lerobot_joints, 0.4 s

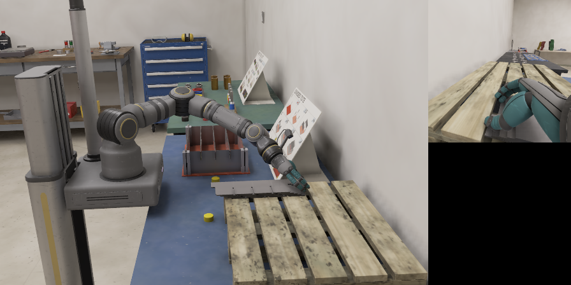R joints -48 82 -75 94 -136 -20 -81, 617 -156 895, 68 -19 -70, -17 -98 10, 40, tips 13 13 105, 20 66 105, 6 66 106. Torso joints 533. Base. Camera 320 -1358 1444, 3 95 -32, 100 -4 -3
{"j1.pos": -47.8, "j2.pos": 81.5, "j3.pos": -75.4, "j4.pos": 94.2, "j5.pos": -136.4, "j6.pos": -20.5, "j7.pos": -81.0, "grip.pos": 49, "thumb_x.pos": 13.0, "thumb_y.pos": 13.3, "thumb_z.pos": 104.6, "index_x.pos": 20.5, "index_y.pos": 65.6, "index_z.pos": 105.4, "middle_x.pos": 5.6, "middle_y.pos": 65.8, "middle_z.pos": 105.6, "t1.pos": 532.8, "forward.pos": 0.0, "left.pos": 0.0, "turn_left.pos": 0.0}

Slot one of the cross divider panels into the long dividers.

{"j1.pos": -51.6, "j2.pos": 78.1, "j3.pos": -73.9, "j4.pos": 102.6, "j5.pos": -135.8, "j6.pos": -16.5, "j7.pos": -83.7, "grip.pos": 50, "thumb_x.pos": 9.1, "thumb_y.pos": 12.2, "thumb_z.pos": 104.6, "index_x.pos": 20.4, "index_y.pos": 65.6, "index_z.pos": 105.4, "middle_x.pos": 4.7, "middle_y.pos": 66.0, "middle_z.pos": 105.5, "t1.pos": 532.6, "forward.pos": 0.1, "left.pos": 0.2, "turn_left.pos": 0.0}
